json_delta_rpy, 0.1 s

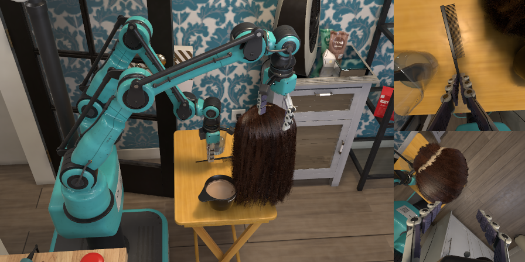R 640 -161 452, 0 0 -100, 56 -83 0, 87. L 479 99 48, 0 0 -100, 14 -99 0, 5. Camera 347 -1097 1209, 5 76 -65, 100 -7 0

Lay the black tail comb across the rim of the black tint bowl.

{"left": {"position": {"x": -1.2, "y": -2.5, "z": 17.6}, "rotation": {"roll": 0.0, "pitch": 0.1, "yaw": 0.8}, "grip": 0.00}}
